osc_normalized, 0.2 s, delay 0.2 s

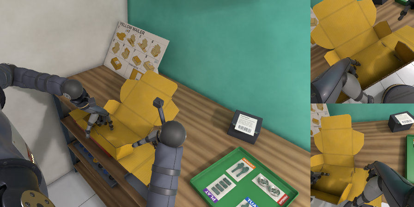R 465 -31 923, -35 61 -71, 91 4 -42, 72, tips 15 -12 123, 15 105 124, 6 44 75, -10 41 67, -22 39 59. L 384 186 849, -24 -25 -94, -96 -8 26, 69, tips 16 8 122, 15 -108 123, 6 -44 74, -10 -40 66, -21 -39 60. Base. Camera 133 -424 1501, 53 59 -61, 77 -64 6

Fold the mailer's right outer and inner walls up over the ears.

[-0.010, -0.062, -0.014, -0.034, -0.201, -0.108, -0.49, 0.000, 0.000, 0.000, 0.000, 0.000, 0.000, 0.000, 0.000, 0.000, 0.000, 0.000, 0.000, 0.000, 0.000, 0.000, 0.000, 0.000, 0.000, 0.000, 0.000, 0.000, -0.12, 0.000, 0.000, 0.000, 0.000, 0.000, 0.000, 0.000, 0.000, 0.000, 0.000, 0.000, 0.000, 0.000, 0.000, 0.000, 0.000, 0.000, 0.000]
